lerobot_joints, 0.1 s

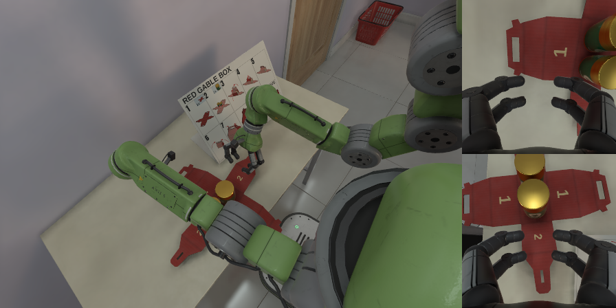R joints -9 -23 42 92 73 -126 67, 412 -22 93, 5 49 -87, 100 -9 1, 40, tips 19 -28 131, 18 28 131, -18 28 130, -18 -28 130. L joints 2 1 63 36 52 -125 45, 554 175 95, -1 -14 -99, -100 -2 2, 41, tips 19 29 131, 18 -29 131, -18 -28 130, -18 28 130. Torso joints 753. Base. Camera 162 263 791, 37 -37 -85, -81 -57 -10
{"right_j1.pos": -9.3, "right_j2.pos": -22.9, "right_j3.pos": 42.1, "right_j4.pos": 91.7, "right_j5.pos": 73.2, "right_j6.pos": -125.7, "right_j7.pos": 66.7, "right_grip.pos": 32, "right_thumb_x.pos": 18.5, "right_thumb_y.pos": -28.2, "right_thumb_z.pos": 130.7, "right_index_x.pos": 18.4, "right_index_y.pos": 27.8, "right_index_z.pos": 130.8, "right_middle_x.pos": -18.4, "right_middle_y.pos": 27.5, "right_middle_z.pos": 130.4, "right_ring_x.pos": -18.4, "right_ring_y.pos": -27.8, "right_ring_z.pos": 130.4, "left_j1.pos": 1.6, "left_j2.pos": 0.7, "left_j3.pos": 62.7, "left_j4.pos": 36.4, "left_j5.pos": 52.4, "left_j6.pos": -125.4, "left_j7.pos": 45.0, "left_grip.pos": 33, "left_thumb_x.pos": 18.6, "left_thumb_y.pos": 28.5, "left_thumb_z.pos": 131.1, "left_index_x.pos": 18.4, "left_index_y.pos": -28.5, "left_index_z.pos": 130.8, "left_middle_x.pos": -18.4, "left_middle_y.pos": -28.3, "left_middle_z.pos": 130.4, "left_ring_x.pos": -18.4, "left_ring_y.pos": 28.1, "left_ring_z.pos": 130.3, "t1.pos": 753.4, "forward.pos": 0.0, "left.pos": 0.0, "turn_left.pos": 0.0}

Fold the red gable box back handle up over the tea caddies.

{"right_j1.pos": -6.4, "right_j2.pos": -23.3, "right_j3.pos": 37.5, "right_j4.pos": 92.3, "right_j5.pos": 75.1, "right_j6.pos": -116.4, "right_j7.pos": 59.3, "right_grip.pos": 31, "right_thumb_x.pos": 18.5, "right_thumb_y.pos": -27.6, "right_thumb_z.pos": 130.6, "right_index_x.pos": 18.4, "right_index_y.pos": 27.9, "right_index_z.pos": 130.8, "right_middle_x.pos": -18.4, "right_middle_y.pos": 27.8, "right_middle_z.pos": 130.5, "right_ring_x.pos": -18.4, "right_ring_y.pos": -27.4, "right_ring_z.pos": 130.6, "left_j1.pos": -3.8, "left_j2.pos": 13.0, "left_j3.pos": 49.4, "left_j4.pos": 31.7, "left_j5.pos": 42.6, "left_j6.pos": -115.1, "left_j7.pos": 42.8, "left_grip.pos": 32, "left_thumb_x.pos": 18.6, "left_thumb_y.pos": 28.5, "left_thumb_z.pos": 131.1, "left_index_x.pos": 18.4, "left_index_y.pos": -28.1, "left_index_z.pos": 130.8, "left_middle_x.pos": -18.4, "left_middle_y.pos": -28.0, "left_middle_z.pos": 129.7, "left_ring_x.pos": -18.4, "left_ring_y.pos": 28.3, "left_ring_z.pos": 130.4, "t1.pos": 753.4, "forward.pos": 0.1, "left.pos": 0.0, "turn_left.pos": 0.0}
